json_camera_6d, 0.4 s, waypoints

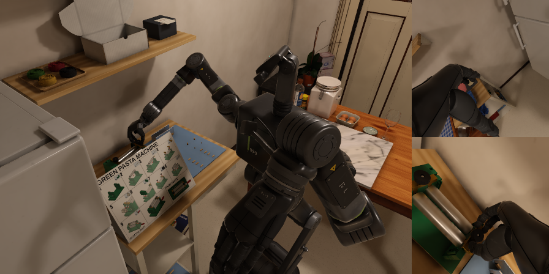R -351 21 1540, 2 79 61, -95 -17 25, 28, tips 18 24 125, 23 68 125, 2 66 126, -10 41 62, -22 40 56. L 64 191 519, 2 79 61, 77 -40 50, 96, tips 15 12 123, 21 -106 124, 4 -106 125, -13 -107 122, -28 -104 102. Base. Camera 1090, -2 -79 -61
{"right": {"position": [-0.351, 0.021, 1.540], "rotation": [-0.297, 0.593, -0.749, -0.955, -0.165, 0.248], "gripper": 0.028, "thumb": [0.018, 0.024, 0.125], "index": [0.023, 0.068, 0.125], "middle": [0.002, 0.066, 0.126], "ring": [-0.010, 0.041, 0.062], "little": [-0.022, 0.040, 0.056]}, "left": {"position": [0.064, 0.191, 0.519], "rotation": [-0.634, -0.459, 0.622, 0.773, -0.397, 0.495], "gripper": 0.096, "thumb": [0.015, 0.012, 0.123], "index": [0.021, -0.106, 0.124], "middle": [0.004, -0.106, 0.125], "ring": [-0.013, -0.107, 0.122], "little": [-0.028, -0.104, 0.102]}, "base": [0.000, 0.000, 0.000]}

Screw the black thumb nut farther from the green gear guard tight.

{"right": {"position": [-0.351, 0.021, 1.540], "rotation": [-0.297, 0.593, -0.749, -0.954, -0.166, 0.248], "gripper": 0.031, "thumb": [0.015, 0.023, 0.125], "index": [0.023, 0.070, 0.126], "middle": [0.006, 0.069, 0.126], "ring": [-0.010, 0.040, 0.065], "little": [-0.021, 0.039, 0.059]}, "left": {"position": [0.064, 0.191, 0.519], "rotation": [-0.634, -0.459, 0.622, 0.773, -0.396, 0.496], "gripper": 0.096, "thumb": [0.015, 0.012, 0.123], "index": [0.021, -0.106, 0.124], "middle": [0.004, -0.106, 0.125], "ring": [-0.013, -0.107, 0.122], "little": [-0.028, -0.104, 0.102]}, "base": [0.000, 0.000, 0.000]}
